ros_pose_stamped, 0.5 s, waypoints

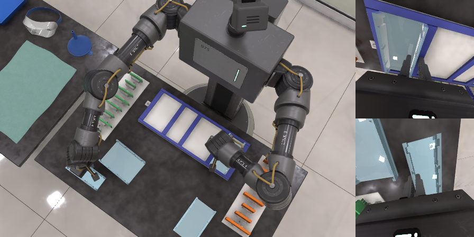R 686 -243 20, 0 0 -100, 100 0 0, 6. L 312 164 34, -25 0 -97, 0 -100 0, 20. Base. Camera 712 204 1454, -27 -18 -95, -57 82 1
right_pose: {position: {x: 0.6856, y: -0.2431, z: 0.0204}, orientation: {x: 0.708, y: 0.706, z: -0.001, w: 0.001}}
right_gripper: {position: 0.0063}
left_pose: {position: {x: 0.3122, y: 0.1638, z: 0.0336}, orientation: {x: -0.992, y: -0.001, z: 0.126, w: 0.001}}
left_gripper: {position: 0.0203}
base: {forward: 0.0000, left: 0.0000, turn_left: 0.000}

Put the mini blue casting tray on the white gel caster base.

right_pose: {position: {x: 0.6578, y: -0.2251, z: 0.0801}, orientation: {x: 0.749, y: 0.662, z: -0.001, w: 0.001}}
right_gripper: {position: 0.0001}
left_pose: {position: {x: 0.3242, y: 0.1687, z: 0.0737}, orientation: {x: -0.993, y: -0.001, z: 0.122, w: 0.002}}
